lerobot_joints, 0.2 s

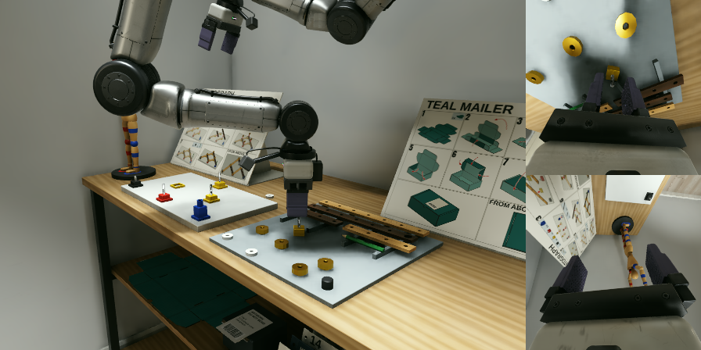R joints 54 -17 -57 73 39 -90 10, 494 237 396, 15 35 -93, -85 53 6, 94. L joints 10 27 -96 111 7 -84 1, 70 56 67, 0 0 -100, 100 -6 0, 31. Torso joints 542. Camera -702 146 336, 97 -3 -25, -3 -100 -1
{"right_j1.pos": 53.5, "right_j2.pos": -16.6, "right_j3.pos": -57.4, "right_j4.pos": 72.8, "right_j5.pos": 39.1, "right_j6.pos": -90.4, "right_j7.pos": 10.4, "right_grip.pos": 100, "left_j1.pos": 9.6, "left_j2.pos": 26.7, "left_j3.pos": -96.5, "left_j4.pos": 111.3, "left_j5.pos": 6.5, "left_j6.pos": -83.9, "left_j7.pos": 1.4, "left_grip.pos": 33, "t1.pos": 542.1}

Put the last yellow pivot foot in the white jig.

{"right_j1.pos": 53.5, "right_j2.pos": -16.6, "right_j3.pos": -57.4, "right_j4.pos": 72.8, "right_j5.pos": 39.1, "right_j6.pos": -90.4, "right_j7.pos": 10.4, "right_grip.pos": 100, "left_j1.pos": 9.5, "left_j2.pos": 26.8, "left_j3.pos": -96.5, "left_j4.pos": 110.8, "left_j5.pos": 6.5, "left_j6.pos": -83.4, "left_j7.pos": 1.4, "left_grip.pos": 33, "t1.pos": 542.1}
